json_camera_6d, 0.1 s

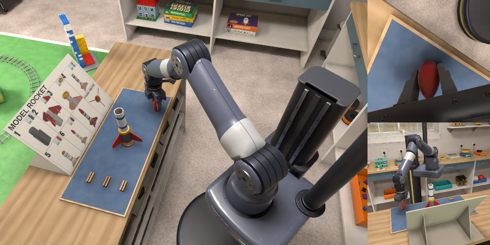R -127 -81 1242, 0 62 78, 57 64 -51, 33. Base. Camera 970, 0 -61 -79
{"arm": {"position": [-0.127, -0.081, 1.242], "rotation": [0.822, -0.448, 0.352, 0.570, 0.645, -0.510], "gripper": 0.033}, "base": [0.000, 0.000, 0.000]}

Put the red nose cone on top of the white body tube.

{"arm": {"position": [-0.128, -0.094, 1.223], "rotation": [0.822, -0.447, 0.352, 0.569, 0.646, -0.508], "gripper": 0.000}, "base": [0.000, 0.000, 0.000]}
